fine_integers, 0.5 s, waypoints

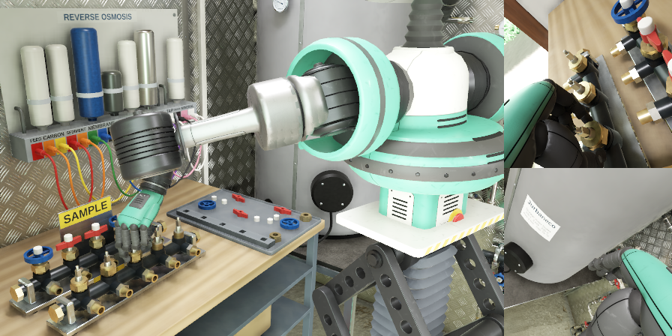R 264 -355 486, -1 0 -100, 88 -48 -1, 96, tips 15 -12 123, 21 106 124, 4 106 125, -13 107 122, -28 104 102. L 386 422 87, 0 0 -100, 44 -90 0, 19, tips 15 -22 124, 15 -70 126, 6 -43 74, -10 -40 66, -21 -39 59. Base. Camera -505 753 597, 77 -56 -32, -58 -81 1
26437,-35481,48598,-26917,-16028,120,9600,1496,-1203,12307,2111,10565,12424,395,10634,12532,-1254,10670,12162,-2816,10437,10222,38619,42247,8681,-30563,-7058,12,1911,1536,-2235,12445,1539,-6965,12587,625,-4327,7398,-1015,-4004,6600,-2117,-3889,5923,0,0,0

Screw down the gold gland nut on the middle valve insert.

26450,-35473,48619,-26923,-16029,50,9600,1492,-1201,12307,2112,10563,12425,393,10631,12533,-1256,10666,12163,-2816,10434,10224,38620,42204,8363,-30566,-7056,30,13,1626,-3884,12063,1723,-5070,12096,626,-4326,7097,-1015,-4004,6300,-2117,-3889,5723,2,-52,0
